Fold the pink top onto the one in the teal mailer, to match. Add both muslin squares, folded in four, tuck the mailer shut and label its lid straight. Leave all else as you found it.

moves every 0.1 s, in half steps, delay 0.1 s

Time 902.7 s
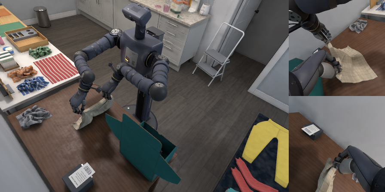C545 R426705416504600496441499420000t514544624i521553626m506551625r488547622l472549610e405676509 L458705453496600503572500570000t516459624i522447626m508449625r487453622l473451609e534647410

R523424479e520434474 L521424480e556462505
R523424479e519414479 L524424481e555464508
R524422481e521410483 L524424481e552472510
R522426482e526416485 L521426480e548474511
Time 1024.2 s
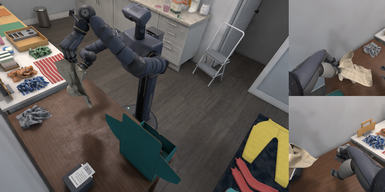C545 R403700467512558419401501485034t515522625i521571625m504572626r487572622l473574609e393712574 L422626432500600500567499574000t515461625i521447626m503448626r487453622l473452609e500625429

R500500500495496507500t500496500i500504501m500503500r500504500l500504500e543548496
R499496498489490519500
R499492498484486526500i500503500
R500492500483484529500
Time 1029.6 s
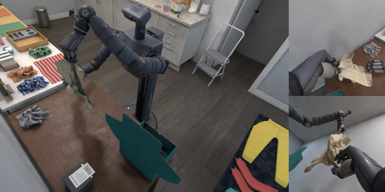C545 R408689449539511409504401489019t515529625i521564625m504562626r487565622l472567609e412730564 L422626432500600500567499574000t515461625i521447626m503448626r487453622l473452609e500625429

Rt500505500i500495500m500494500r500495500l500495500
Rt500505500i500495500m500494499r500495500l500495500
Rt500505500i500495500m500494499r500495500l500495500
Rt500505500i500495500m500494500r500495500l500495500
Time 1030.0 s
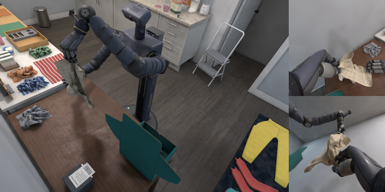C545 R408689449539511409504401489008t515535625i521559625m504555625r487559622l472561609e412730564 L422626432500600500567499574000t515461625i521447626m503448626r487453622l473452609e500625429

Rt500505500i500495500m500495500r500495500l500495500
Rt500505500i500495500m500495500r500495500l500494500
Rt499505500i500494500m500496500r500495500l501494500
Rt499507500i500494500r500494500l501494500
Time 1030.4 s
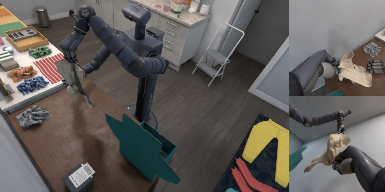C545 R408689449539511409504401489000t516539625i521554626m504549626r487553622l472554609e412730564 L422626432500600500567499574000t515461625i521447626m503448626r487453622l473452609e500625429

Ri500493498r500495500
Rt500508497i500495498m501497498l500497500
Rt501518494i499489496m501494497
Rt503528489i498486494m501492496
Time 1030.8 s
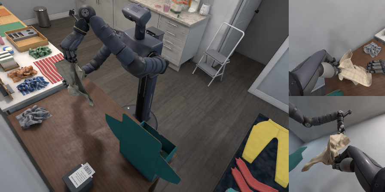C545 R408689449539511409504401489000t515539626i522550625m504548626r487548622l472549610e412730564 L422626432500600500567499574000t515461625i521447626m503448626r487453622l473452609e500625429

Rt503531488i498485494m501492496
hold
hold
hold
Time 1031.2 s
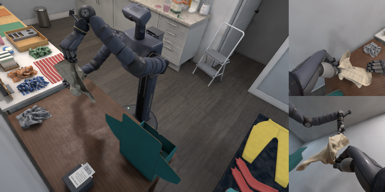C545 R408689449539511409504401489000t513542625i517552626m505549627r487547622l472549610e412730564 L422626432500600500567499574000t515461625i521447626m503448626r487453622l473452609e500625429

hold
hold
hold
hold
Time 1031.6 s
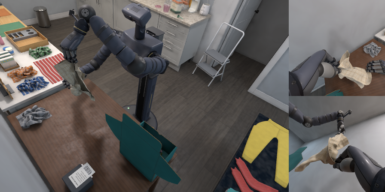C545 R408689449539511409504401489000t513542626i517552626m505549627r487547622l472549610e412730564 L422626432500600500567499574000t515461625i521447626m503448626r487453622l473452609e500625429

hold
hold
R493496495507498505500 L506506512496512500500e513500491
R487492488515496512500 L513514525494522501500e528498484
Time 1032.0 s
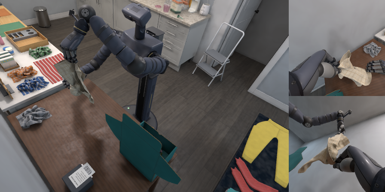C545 R407689448539514409506401487000t513542625i517552626m505549627r487547622l472549610e410729564 L423626433500600499569500572000t515461625i521447626m503448626r487453622l473452609e501625428

R485488488519496515500 L514518529494526501500e534496483
R486488489519496515500 L514520529493526499500e533496486
R484488490519496515500 L515520530493526499500e524504486
R483490488519496515500 L514518531495526498500e518510487
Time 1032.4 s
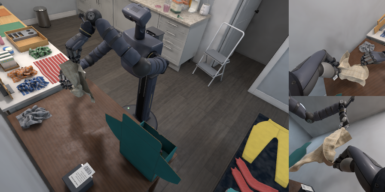C545 R404687446539531413517405474000t513543625i517552626m505549627r487547622l472549610e398718565 L426630439500600493582504557000t515461625i521447626m503449626r487453622l473452609e508625425

R483490488519496515500 L514518529496524500500
R485490488519496515500 L514518529494526501500
R485490488519496515500 L514518529493526499500
R487490487521496514500 L514518529493526499500
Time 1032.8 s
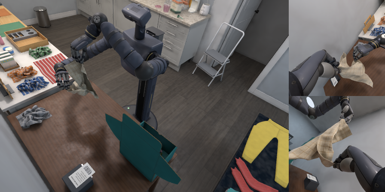C545 R401686443538545419527411463000t513543625i517552626m505549627r487547622l472549610e391710564 L428634444498599489590506542000t515461625i521447626m503449626r487453622l473452609e510627423

R485490488521496514500i502482493 L514518529493526499500
R485490488519496515500 L514518529495526498500
R485490488519496515500 L514520529496524500500
R485490488519496515500 L514520529494524501500
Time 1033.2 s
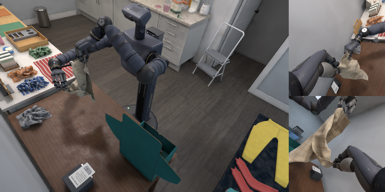C545 R397685441534562430539422451000t515543625i521552626m505549627r487547622l472549610e384695559 L432639451496599484597507522000t515461625i521447626m503449626r487453622l473452609e513631420

R485490488519496515500 L514518529493526499500
R487488487519496515500 L514518531493526499500
R489484488519496515500 L511522530493526499500
R495480487519496515500 L506526530495526498500
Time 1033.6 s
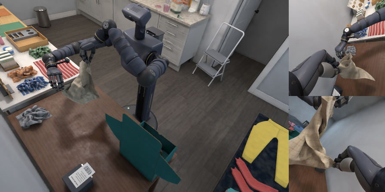C545 R394683438530573439547433443000t515543625i521552626m505549627r487547622l472549610e382687555 L434642457493598480600508504000t515461625i521447626m503449626r487453622l473452609e514634418

R498478487519496515500 L505528529496526500500
R496478488519496515500 L504528530494526501500
R498478487521494514500 L504530530493524499500
R497480486521496514500 L505528531493524499500
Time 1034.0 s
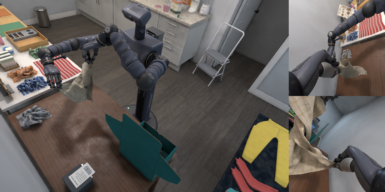C545 R393679436522586453557450435000t515544625i521552626m505549627r487547622l472549610e381673546 L435649464489597477598507482000t515461625i521447626m503449626r487453622l473452609e513639417

R497480486519496515500 L504528530493526499500e489524496
R496480488519496515500 L504528530494526501500e489528496
R495478487519496515500 L505530529496526500500
R497480486520496517500 L505528529495526498500
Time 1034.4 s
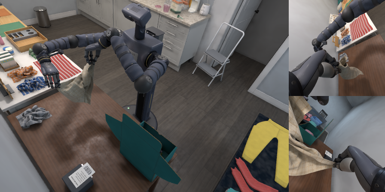C545 R392675434515593465563464431000t515544625i521552626m505549627r487547622l472549610e382665539 L436655469484595474594506466000t515461625i521447626m503449626r487453622l473452609e511643416

R499478485520494517500 L505528531493526499500
R497480486519496515500 L505528531493526499500
R496480488519496515500t503526489 L504530530494526501500
R496480488519496515500 L504528530494524501500
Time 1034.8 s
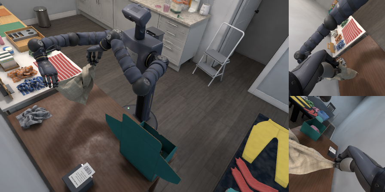C545 R391671431505598479569482430000t515544625i521552626m505549627r487547622l472549610e388655529 L436661476480594473585503448000t515461625i521447626m503449626r487453622l473452609e509647416

R497480486519496515500 L505528529493524499500
R500482487518496513500 L505526527493524499500
R500488491512496510500 L505518518497516499500
hold
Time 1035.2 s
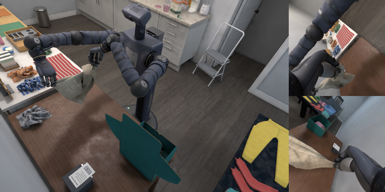C545 R390667429496600493572498431000t515544625i521552626m505549627r487547622l472549610e398645517 L437667482475593472575500433000t515461625i521447626m503449626r487453622l473452609e506651416

hold
hold
hold
hold
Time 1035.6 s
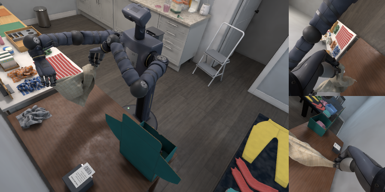C545 R389667429495600493572499431000t515544625i521552626m505549627r487547622l472549610e400644515 L437667482475593473574500433000t515461625i521447626m503449626r487453622l473452609e506652416

hold
hold
R500500500
hold
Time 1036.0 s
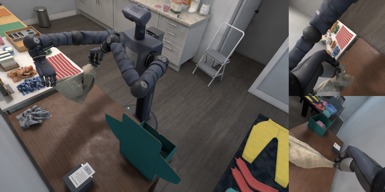C545 R390667429495600493572499431000t515544625i521552626m505549627r487547622l472549610e400644515 L437667482475593473574500433000t515461625i521447626m503449626r487453622l473452609e506652416

hold
hold
hold
hold
